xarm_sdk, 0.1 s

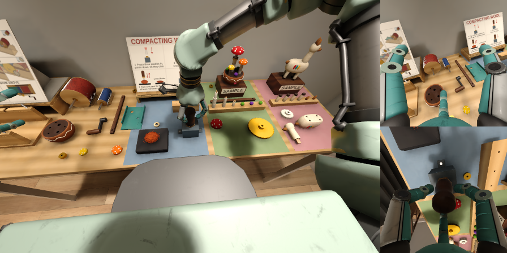R 420 -34 119, 0 0 -100, 76 -65 0, 47, tips 0 -31 146, 28 16 147, -27 15 146. L 384 480 271, 95 -24 -20, -16 -92 35, 142, tips 0 82 147, 71 -41 147, -71 -41 147. Base. Head -5 55. Camera 96 -4 503, 57 -5 -82, -9 -100 0
right.set_servo_cartesian([420.1, -33.7, 118.7, -179.9, -0.2, 49.7])
right.set_gripper_position(278)
right.move_thumb(0.0, -30.9, 146.5)
right.move_index(27.6, 15.7, 146.6)
right.move_middle(-27.0, 15.4, 146.2)
left.set_servo_cartesian([384.1, 479.8, 271.2, 119.0, -66.1, 48.9])
left.set_gripper_position(850)
left.move_thumb(0.0, 82.0, 146.6)
left.move_index(71.1, -41.0, 146.5)
left.move_middle(-71.1, -41.0, 146.5)
base.move(0.0, 0.0, 0.0)
head.move(-5.1, 54.8)

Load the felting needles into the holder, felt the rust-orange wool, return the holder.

right.set_servo_cartesian([419.9, -34.5, 119.6, -179.8, -0.2, 77.2])
right.move_thumb(0.0, -31.0, 146.5)
right.move_index(27.9, 15.9, 146.6)
right.move_middle(-27.7, 15.9, 146.1)
left.set_servo_cartesian([384.2, 479.7, 271.2, 119.1, -66.1, 48.8])
base.move(0.0, -0.2, 0.0)
